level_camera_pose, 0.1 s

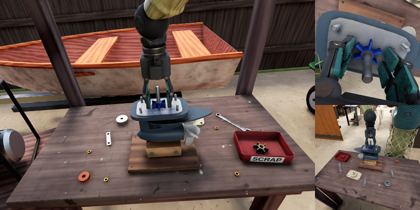R -19 303 474, 0 100 0, 100 0 2, 54. Base. Camera 553, -4 56 83, 100 7 0
R495576368500600500600500502054 B500500500

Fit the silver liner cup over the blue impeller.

R495570368
